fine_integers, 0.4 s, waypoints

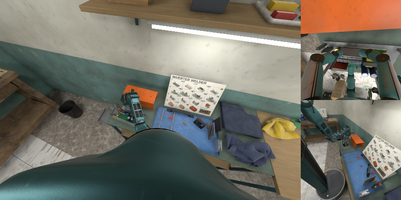R 468 283 89, -4 16 -99, -65 -76 -10, 48, tips 0 -32 152, 28 16 152, -28 16 152. Base. Camera 99 14 843, 53 10 -84, 19 -98 0
46821,28325,8872,-28206,10340,1314,4846,0,-3238,15206,2836,1638,15245,-2811,1623,15218,0,0,0

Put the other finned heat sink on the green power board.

49596,24676,15599,-29181,9498,-579,4902,0,-3280,15224,2853,1639,15235,-2908,1621,15218,-1,-2,1
